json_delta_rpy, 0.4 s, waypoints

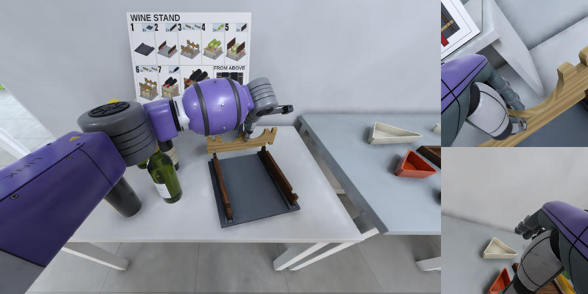R 387 -441 395, 32 -22 -92, 76 -52 39, 96, tips 15 -12 123, 21 106 124, 4 106 125, -13 107 122. L 603 -92 165, -1 0 -100, -99 -14 1, 7, tips 15 -34 124, 21 -56 126, 4 -56 126, -13 -54 122. Base. Head 0 43. Camera 172 0 512, 73 0 -68, 0 -100 0

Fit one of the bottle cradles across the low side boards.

{"right": {"position": {"x": -0.2, "y": 0.2, "z": 0.1}}, "left": {"position": {"x": 2.7, "y": -5.1, "z": -22.9}, "rotation": {"roll": -0.1, "pitch": -0.7, "yaw": 0.0}, "grip": 0.00, "thumb": {"thumb_x": -1.6, "thumb_y": -17.0, "thumb_z": -6.0}, "index": {"index_x": -1.2, "index_y": 11.1, "index_z": -4.5}, "middle": {"middle_x": 0.1, "middle_y": 2.1, "middle_z": -0.8}, "ring": {"ring_x": 0.7, "ring_y": 3.5, "ring_z": -1.0}}, "base": {"forward": 0.1, "left": 0.0, "turn_left": 0.0}}
